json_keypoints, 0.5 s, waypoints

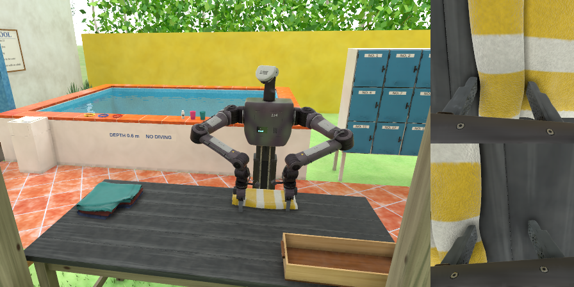R 410 -131 21, 0 0 -100, 100 1 0, 69. L 350 129 16, -8 0 -100, -100 0 8, 67. Base. Camera 1828 -47 898, -93 -15 -34, -16 99 -1
{"right": {"points": [410.4, -130.8, 140.7, 365.1, -131.4, 20.9, 454.6, -130.9, 20.5]}, "left": {"points": [359.8, 128.8, 135.6, 306.6, 128.5, 19.6, 393.4, 128.8, 12.5]}, "base": [0.0, 0.0, 0.000]}

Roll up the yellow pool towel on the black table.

{"right": {"points": [409.8, -131.1, 139.4, 364.9, -131.8, 19.4, 454.5, -131.3, 19.4]}, "left": {"points": [374.3, 128.7, 135.5, 319.4, 128.1, 21.4, 399.8, 128.3, 11.5]}}
